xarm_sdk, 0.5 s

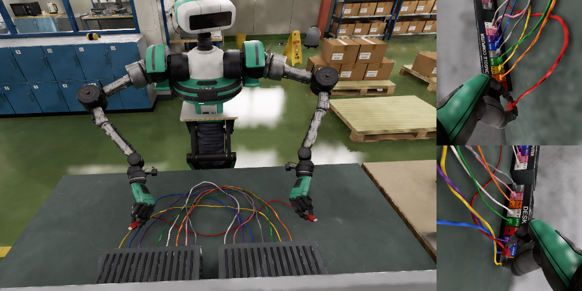R 541 -265 78, 57 -41 -71, 59 81 0, 7, tips 15 31 124, 16 61 126, 7 45 63, -10 42 56, -22 41 51. L 523 360 59, 58 41 -70, -56 83 1, 6, tips 15 -33 124, 15 -63 125, 6 -45 63, -10 -42 56, -22 -42 51. Base. Camera 1079 38 795, -81 0 -59, 2 100 -3
right.set_servo_cartesian([540.8, -264.7, 77.9, -179.9, 44.8, 144.3])
right.set_gripper_position(65)
right.move_thumb(15.0, 30.7, 123.7)
right.move_index(15.6, 61.3, 125.8)
right.move_middle(6.5, 44.8, 62.6)
right.move_ring(-10.4, 42.5, 56.1)
right.move_little(-21.8, 41.5, 51.1)
left.set_servo_cartesian([523.0, 359.8, 58.8, 178.8, 45.3, -146.7])
left.set_gripper_position(57)
left.move_thumb(15.1, -32.7, 124.4)
left.move_index(15.5, -63.4, 125.2)
left.move_middle(6.3, -44.9, 62.7)
left.move_ring(-10.4, -42.4, 56.0)
left.move_little(-21.9, -41.8, 51.1)
base.move(0.0, 0.0, 0.0)

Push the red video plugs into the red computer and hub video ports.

right.set_servo_cartesian([554.5, -242.1, 73.1, -180.4, 44.8, 158.3])
right.set_gripper_position(0)
right.move_thumb(18.0, 44.7, 119.7)
right.move_index(17.6, 47.4, 120.8)
right.move_middle(6.5, 44.9, 62.5)
right.move_ring(-10.7, 42.8, 55.8)
right.move_little(-21.4, 41.5, 51.1)
left.set_servo_cartesian([546.0, 337.5, 58.7, 178.9, 44.8, -160.4])
left.set_gripper_position(0)
left.move_thumb(16.0, -46.4, 120.1)
left.move_index(17.4, -50.2, 121.2)
left.move_ring(-10.6, -42.6, 55.7)
left.move_little(-21.5, -41.8, 51.1)
